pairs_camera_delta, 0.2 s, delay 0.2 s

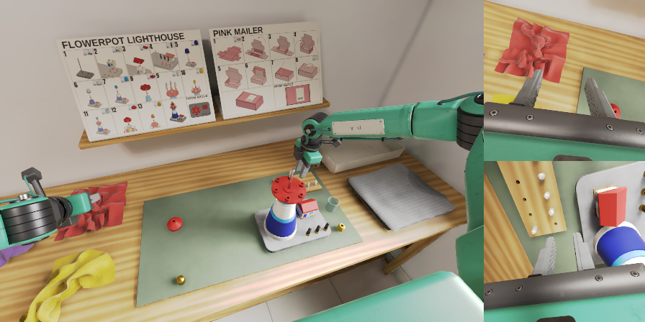R 226 40 821, -6 74 68, 23 67 -71, 26. L -457 113 608, -25 0 97, 94 -23 24, 61. Base. Head -15 44. Camera 1550, 0 -72 -69

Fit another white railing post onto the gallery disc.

R: position x=-3 y=+46 z=+81 rotation rx=+1.6 ry=+1.3 rz=-3.2 | L: position x=+0 y=-1 z=+0 | base forward=+0 left=+0 turn_left=+0.0
